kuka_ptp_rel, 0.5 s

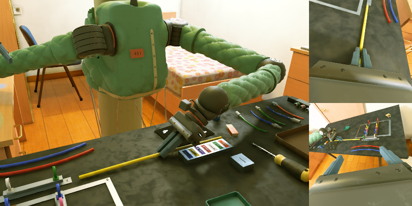R joints 116 136 -81 133 -65 61 -12, 339 -652 1037, 86 26 -44, 23 -97 -12, 110. L joints 79 16 -83 96 -79 47 -27, 704 -288 817, -11 -77 -63, -99 14 1, 8. Torso joints 466. Camera 1208 -663 1260, -75 51 -42, 56 83 1

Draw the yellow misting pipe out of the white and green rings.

L: PTP_REL {A1 0.37, A2 0.15, A3 0.27, A4 0.28, A5 0.10, A6 0.16, A7 0.23}
L: GRIP(33.6)
